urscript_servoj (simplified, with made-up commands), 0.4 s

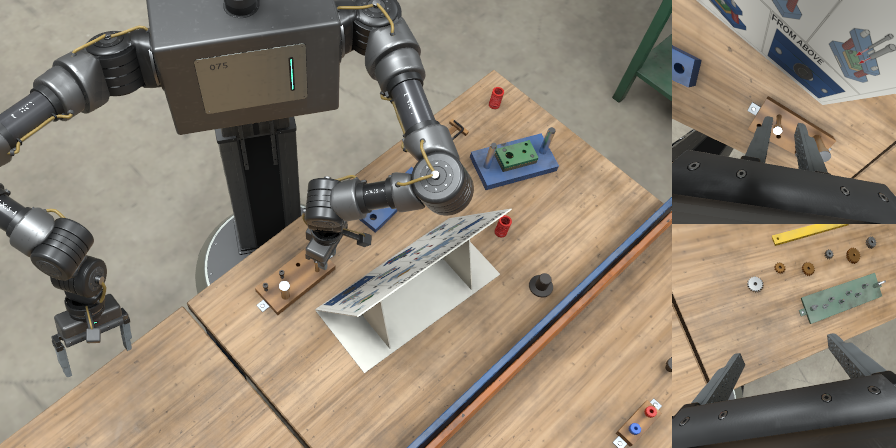R joints 108 52 -117 112 -67 -18 -57, 560 -391 271, 40 -11 -91, 35 -90 26, 110. L joints 87 11 -115 120 -69 -15 67, 372 101 126, 0 1 -100, 76 -65 -1, 30. Torso joints 906. Base. Camera 1122 -52 1679, -47 11 -88, 21 98 1
right: servoj([1.8862, 0.9151, -2.0423, 1.9586, -1.1673, -0.3169, -0.9951])
right: rq_move(0)
left: servoj([1.5148, 0.1875, -2.0058, 2.0867, -1.2076, -0.2584, 1.1618])
left: rq_move(185)
set_torso([0.906])
set_base([0.000, 0.000, 0.0000])

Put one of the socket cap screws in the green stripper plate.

right: servoj([1.8869, 0.9132, -2.0420, 1.9603, -1.1690, -0.3169, -0.9917])
left: servoj([1.4222, -0.0518, -1.9925, 1.8805, -1.2174, -0.2639, 1.1349])
